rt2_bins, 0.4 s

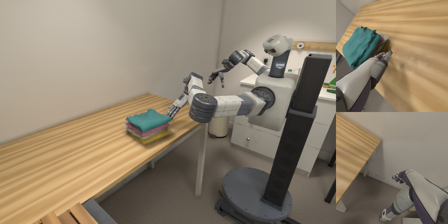R 420 -71 931, 2 10 -99, 98 -18 1, 96, tips 15 -12 123, 21 106 124, 4 106 125, -13 107 121, -28 103 103. L 441 321 829, -12 -17 -98, -55 -81 21, 30, tips 56 -104 74, 26 -144 97, 4 -153 102, -18 -145 97, -40 -123 85. Base. Camera -109 1161 1315, 56 -72 -42, -79 -62 1

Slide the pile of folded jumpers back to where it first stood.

0 128 128 128 128 128 128 0 128 128 128 128 128 128 128 128 128 128 128 128 128 128 128 131 139 105 130 127 128 176 128 128 128 128 128 128 128 128 128 128 128 128 128 128 128 128 128 128
